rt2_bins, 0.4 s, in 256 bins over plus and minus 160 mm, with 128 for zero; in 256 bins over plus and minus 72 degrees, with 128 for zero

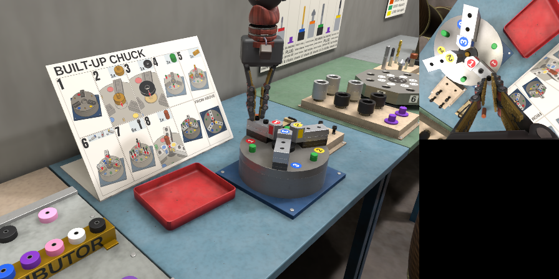R 545 243 150, 0 0 -100, 52 86 0, 11. Camera -93 780 507, 75 -47 -47, -53 -85 1

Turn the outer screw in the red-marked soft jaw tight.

0 126 126 129 128 128 87 255
